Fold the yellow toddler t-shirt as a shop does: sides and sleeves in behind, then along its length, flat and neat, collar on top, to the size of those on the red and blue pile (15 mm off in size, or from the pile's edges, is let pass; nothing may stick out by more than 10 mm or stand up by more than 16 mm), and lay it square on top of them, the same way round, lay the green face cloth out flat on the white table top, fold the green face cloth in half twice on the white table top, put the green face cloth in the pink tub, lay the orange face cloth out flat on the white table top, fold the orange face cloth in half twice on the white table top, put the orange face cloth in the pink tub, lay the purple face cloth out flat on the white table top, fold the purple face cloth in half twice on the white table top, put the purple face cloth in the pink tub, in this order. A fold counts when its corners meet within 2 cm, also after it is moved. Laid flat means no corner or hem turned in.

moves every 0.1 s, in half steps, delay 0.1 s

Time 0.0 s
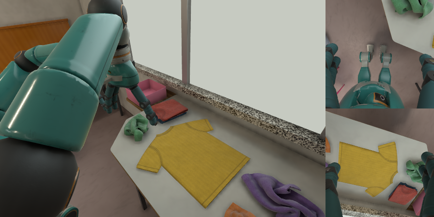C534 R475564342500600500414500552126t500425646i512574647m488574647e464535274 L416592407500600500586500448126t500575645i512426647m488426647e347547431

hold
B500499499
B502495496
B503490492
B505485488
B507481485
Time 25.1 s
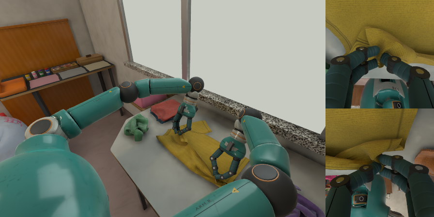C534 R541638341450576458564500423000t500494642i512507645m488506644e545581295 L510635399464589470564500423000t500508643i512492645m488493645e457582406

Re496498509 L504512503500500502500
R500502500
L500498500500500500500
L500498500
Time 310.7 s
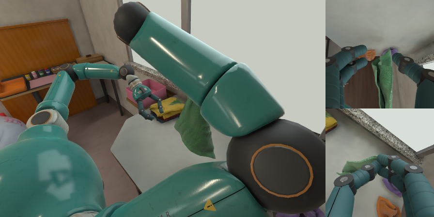C534 R520549363557567548582452468000t500494646i512503647m488503646e528539279 L484609403553567449576488563040t500529646i512472646m488472647e379568442

R499500504479474484500 L506502499487502493500
R500500502479474484500e496496497 L506502499489500494500
R500500502479474482500 L506500499489500494500
R500498502479476482500 L504500499489502494500
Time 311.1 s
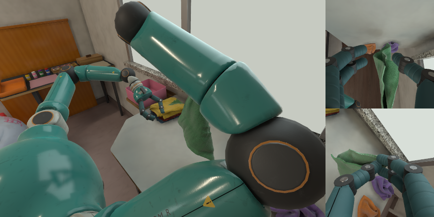C534 R520549364557567548579439493000t500494646i512503647m488503646e527538280 L485609402556560442576490564040t500529646i512472646m488472647e379571443

R500500502481478484500 L504502499489502494500
R500500502488486489500 L504502499493502496500
R500500500495494495500
hold
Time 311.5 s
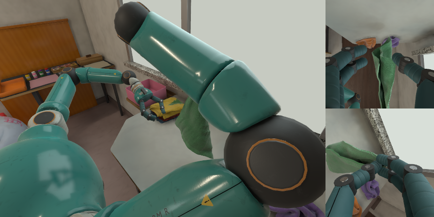C534 R520549365557567548571430513000t500495646i512503647m488503646e527538280 L486609402558553438577491563040t500529646i512472646m488472647e379573444

hold
hold
hold
hold
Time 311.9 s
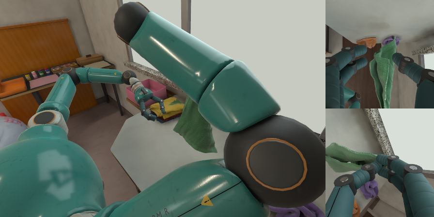C534 R520549365558567547570430514000t500495646i512503647m488503646e527538280 L486609402557553438577491563040t500529646i512472646m488472647e379573444

hold
hold
hold
hold
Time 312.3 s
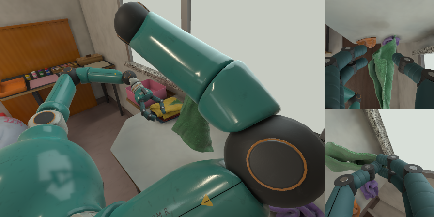C534 R520549365558567547570430514000t500495646i512503647m488503646e527538280 L486609402557553438577491563040t500529646i512472646m488472647e379573444

hold
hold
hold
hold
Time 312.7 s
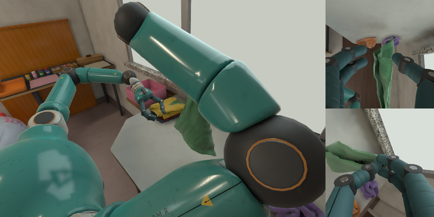C534 R520549365558567547570430513000t500495646i512503647m488503646e527538280 L486609402557553438577491563040t500529646i512472646m488472647e379573444

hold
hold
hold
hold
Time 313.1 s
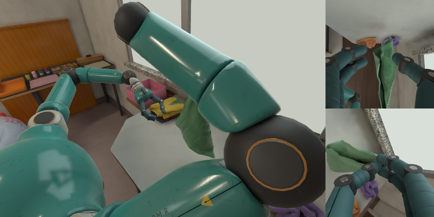C534 R520549365558567547570430513000t500495646i512503647m488503646e527538280 L486609402557553438577491563040t500529646i512472646m488472647e379573444

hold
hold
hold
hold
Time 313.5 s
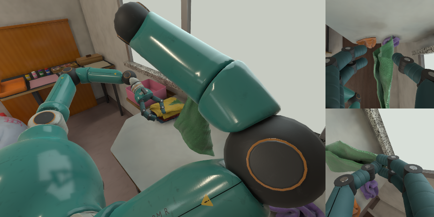C534 R520549365558567547570430513000t500495646i512503647m488503646e527538280 L486609402557553438577491563040t500529646i512472646m488472647e379573444

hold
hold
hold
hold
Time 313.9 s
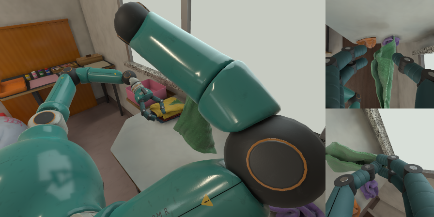C534 R520549365558567547570430513000t500495646i512503647m488503646e527538280 L486609402557553438577491563040t500529646i512472646m488472647e379573444

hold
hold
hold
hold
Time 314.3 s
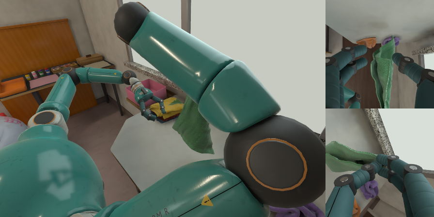C534 R520549365558567547570430513000t500495646i512503647m488503646e527538280 L486609402557553438577491563040t500529646i512472646m488472647e379573444

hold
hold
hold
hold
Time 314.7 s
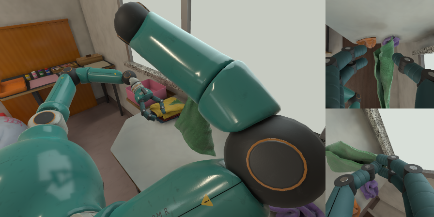C534 R520549365558567547570430513000t500495646i512503647m488503646e527538280 L486609402557553438577491563040t500529646i512472646m488472647e379573444

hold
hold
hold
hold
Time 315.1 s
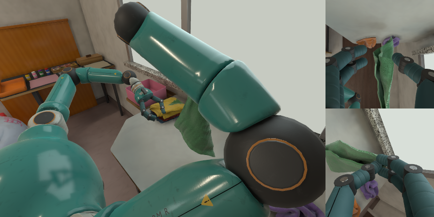C534 R520549365558567547570430513000t500495646i512503647m488503646e527538280 L486609402557553438577491563040t500529646i512472646m488472647e379573444

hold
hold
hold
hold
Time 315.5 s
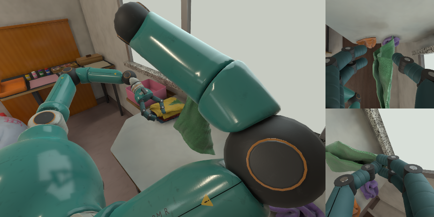C534 R520549365558567547570430513000t500495646i512503647m488503646e527538280 L486609402557553438577491563040t500529646i512472646m488472647e379573444

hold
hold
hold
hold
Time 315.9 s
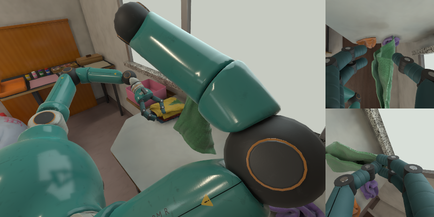C534 R520549365558567547570430513000t500495646i512503647m488503646e527538280 L486609402557553438577491563040t500529646i512472646m488472647e379573444

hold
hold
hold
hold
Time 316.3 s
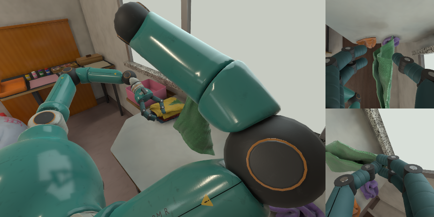C534 R520549365558567547570430513000t500495646i512503647m488503646e527538280 L486609402557553438577491563040t500529646i512472646m488472647e379573444

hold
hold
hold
L510484490496504499500t500499500i500502500m500501500
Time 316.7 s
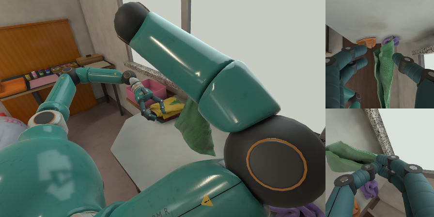C534 R520549365558567547570430513000t500495646i512503647m488503646e527538280 L486609402557553438577491563040t500529646i512472646m488472647e379573444

L521466478494508501500t500496499i500503499m500504499
L529460469492510500500t500497500i500503500m500504500
L532462463490512500500t500494499i500504499m500504499
L534470460488514500500t500488497i500509498m500509498
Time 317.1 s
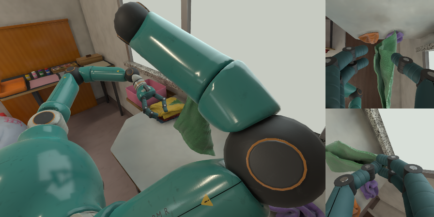C534 R520549365558567547570430513000t500495646i512503647m488503646e527538280 L490603398554550433580494560035t500526645i512474646m488475646e385573444

L537478456487514502500t500496500i500504500m500504500
L538490452487512502500t500499501i500502501m500503501
L537502448490510500500i500498501m500498501
L531516449t500494498i500504499m500504499
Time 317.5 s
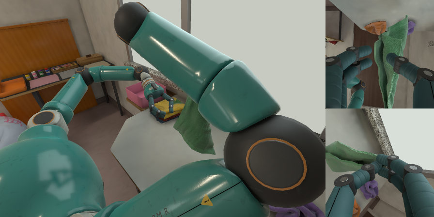C534 R520549365558567547570430513000t500495646i512503647m488503646e527538280 L498598388546544423586500552023t500520645i512479646m488480646e398575444

L522526449t500499500i500502500m500501500e534504494
L514524458t500495498i500504499m500504499e525500495
L511516467t500503501i500500501m500499501e519500496
L508512479t500497500i500502500m500503500
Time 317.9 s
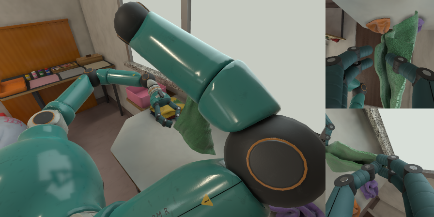C534 R520549365558567547570430513000t500495646i512503647m488503646e527538280 L504602378545542421587500550019t500518644i512481646m488482646e406576443

L505508487t500503502i500499501m500499501
Lt500502501
L500500498
hold
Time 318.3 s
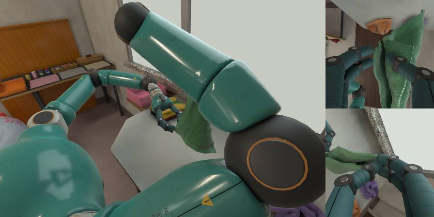C534 R520549365558567547570430513000t500495646i512503647m488503646e527538280 L505604374545542421587500550020t500519645i512481646m488482647e408577443

hold
hold
hold
hold
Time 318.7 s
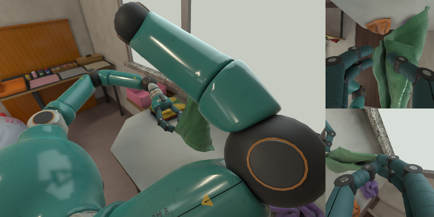C534 R520549365558567547570430513000t500495646i512503647m488503646e527538280 L505604374545542421587500550021t500520645i512481646m488482647e408577443

hold
hold
hold
hold
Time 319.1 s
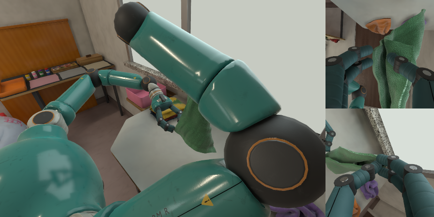C534 R520549365558567547570430513000t500495646i512503647m488503646e527538280 L505604374545542421587500550021t500520645i512481646m488482647e408577443

hold
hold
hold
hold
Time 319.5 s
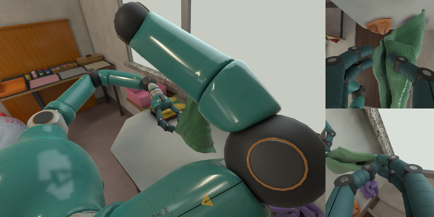C534 R520549365558567547570430513000t500495646i512503647m488503646e527538280 L505604374545542421587500550021t500520645i512481646m488482647e408577443

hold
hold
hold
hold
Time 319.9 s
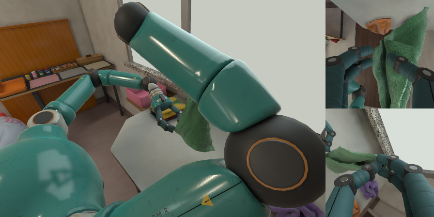C534 R520549365558567547570430513000t500495646i512503647m488503646e527538280 L505604374545542421587500550021t500520645i512481646m488482647e408577443

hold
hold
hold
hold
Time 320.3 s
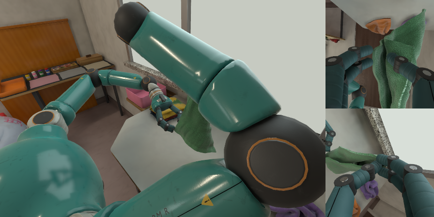C534 R520549365558567547570430513000t500495646i512503647m488503646e527538280 L505604374545542421587500550021t500520645i512481646m488482647e408577443

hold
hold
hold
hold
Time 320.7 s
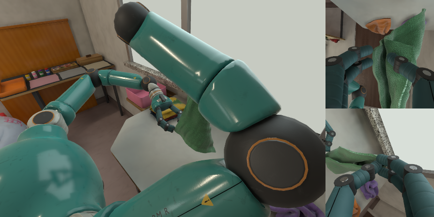C534 R520549365558567547570430513000t500495646i512503647m488503646e527538280 L505604374545542421587500550021t500520645i512481646m488482647e408577443

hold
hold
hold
L500500498
L499500496
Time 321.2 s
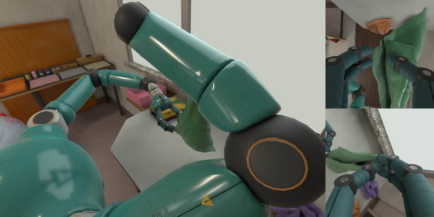C534 R520549365558567547570430513000t500495646i512503647m488503646e527538280 L505604374545542421587500550021t500520645i512481646m488482647e408577443

L497500495
L495500495t500501500m500499500
L495500495
L495500493
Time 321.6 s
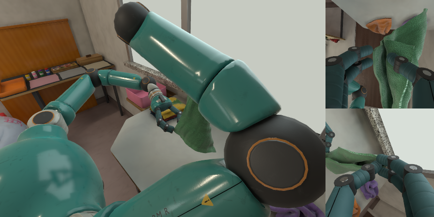C534 R520549365558567547570430513000t500495646i512503647m488503646e527538280 L504604373545542421587500550022t500520645i512481646m488481647e408577443

L495500493
L495500495i500499500m500499500
L497500495
L497500495
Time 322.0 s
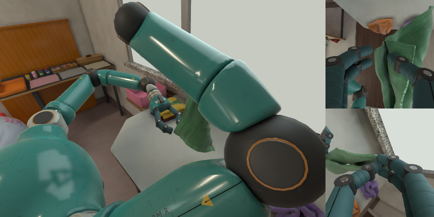C534 R520549365558567547570430513000t500495646i512503647m488503646e527538280 L503604372545542421587500550023t500521645i512481646m488480647e407576443

hold
hold
hold
hold
hold
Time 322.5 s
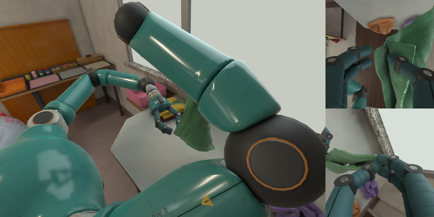C534 R520549365558567547570430513000t500495646i512503647m488503646e527538280 L503604371545542421587500550024t500521645i512480646m488480647e407576443

hold
hold
hold
hold
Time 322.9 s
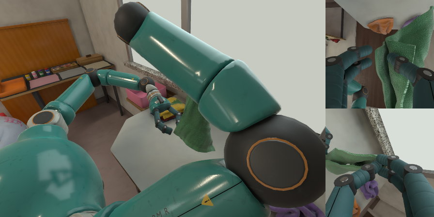C534 R520549365558567547570430513000t500495646i512503647m488503646e527538280 L503604372545542421587500550024t500521645i512480646m488480647e407576443

hold
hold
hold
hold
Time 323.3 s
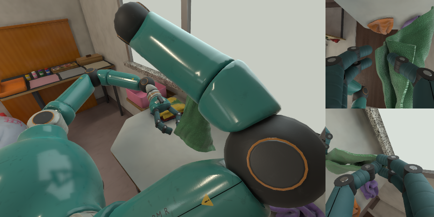C534 R520549365558567547570430513000t500495646i512503647m488503646e527538280 L503604372545542421587500550024t500521645i512480646m488480647e407576443

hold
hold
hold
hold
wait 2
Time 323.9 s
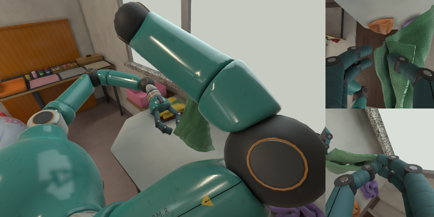C534 R520549365558567547570430513000t500495646i512503647m488503646e527538280 L503604371545542421587500550024t500521645i512480646m488480647e407576443

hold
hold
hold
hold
R500500500496496497500 L496496507500498500500
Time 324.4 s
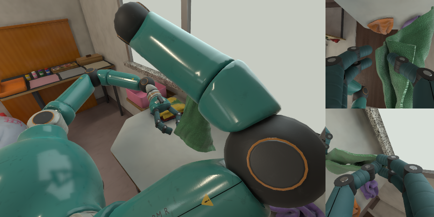C534 R520549365558567547570430513000t500495646i512503647m488503646e527538280 L503604371545542421587500550024t500521645i512480646m488480647e407576443

R500500500493492495500 L491492513500494500500
R500500500489488492500 L488488518500490500500
R500500500487486491500 L489488522500488500500
R500500500488484489500 L489490524500488500500
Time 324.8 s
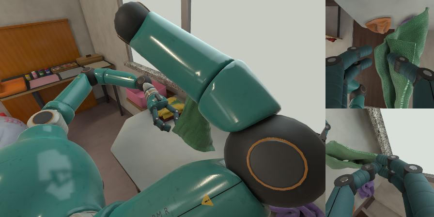C534 R520549365557567547566428522000t500495646i512503647m488503646e527538280 L501602375549542424584500554024t500521645i512480646m488480647e403575443

R500500500486484487500 L489492526500488500500
R500500500486484487500 L490492529500488500500
R500500500486482489500 L490494529500488500500t500501500
R500500500484482489500 L492498529500492500500
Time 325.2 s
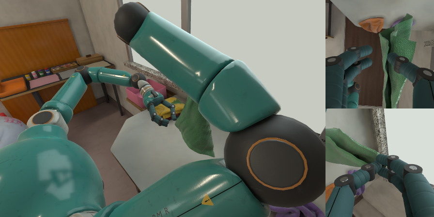C534 R520549365558567548555426537000t500495646i512502647m488503646e527538280 L499600381556542429578500562024t500521645i512480646m488480647e396573444

R500498500484482487500 L494500531
R500500500486482487500 L497500534
R500500500486482487500 L498502530i500499500m500499500
R500500500486484489500 L500504529
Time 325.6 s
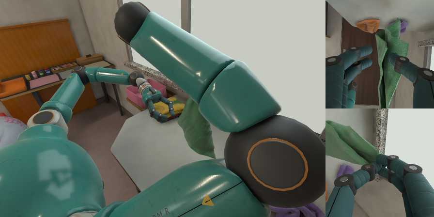C534 R520549365557567548542426553000t500495645i512502647m488503646e527538280 L498600388558542430577500564024t500522645i512480646m488480647e392573444

R500500500488486489500 L501504527
R500500500489488492500 L501504525
R500500500491490494500 L502504519
L502504511
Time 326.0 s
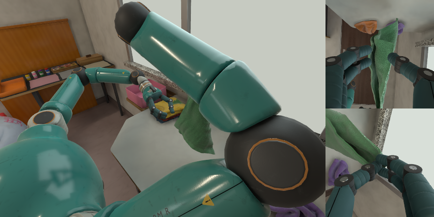C534 R520549365557567547531429563000t500495645i512502647m488503646e527538280 L498601393558542430577500564025t500522645i512479647m488479647e391575445

R500500500498498498500 L501502504
hold
hold
hold
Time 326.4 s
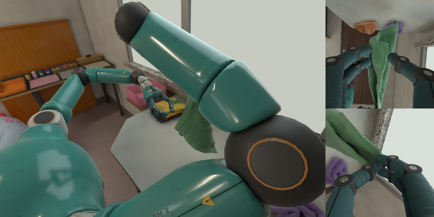C534 R520549365557567547529429564000t500495645i512502647m488503646e527538280 L498602394558542430577500564025t500522645i512479647m488479647e391575445

hold
hold
hold
hold
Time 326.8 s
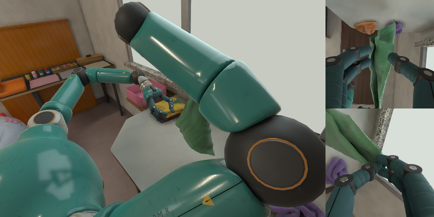C534 R520549365557567547529429564000t500495645i512502647m488503646e527538280 L498602394558542430577500564025t500522645i512479647m488479647e391575445

hold
hold
hold
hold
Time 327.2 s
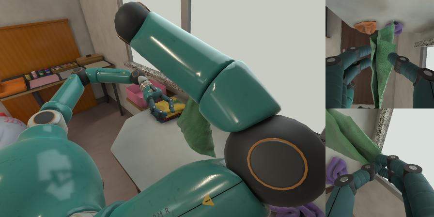C534 R520549365557567547529429564000t500495645i512502647m488503646e527538280 L498602394558542430577500564025t500522645i512479647m488479647e391575445

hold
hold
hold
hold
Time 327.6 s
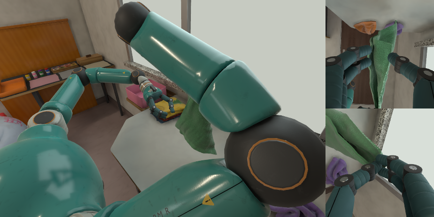C534 R520549365557567547529429564000t500495645i512502647m488503646e527538280 L498602394558542430577500564025t500522645i512479647m488479647e391575445

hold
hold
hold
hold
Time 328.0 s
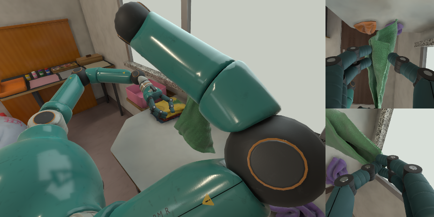C534 R520549365557567547529429564000t500495645i512502647m488503646e527538280 L498602394558542430577500564025t500522645i512479647m488479647e391575445

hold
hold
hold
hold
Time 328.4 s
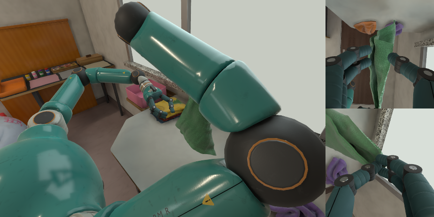C534 R520549365557567547529429564000t500495645i512502647m488503646e527538280 L498602394558542430577500564025t500522645i512479647m488479647e391575445

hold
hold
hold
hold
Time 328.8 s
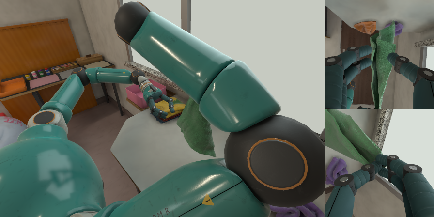C534 R520549365557567547529429564000t500495645i512502647m488503646e527538280 L498602394558542430577500564025t500522645i512479647m488479647e391575445

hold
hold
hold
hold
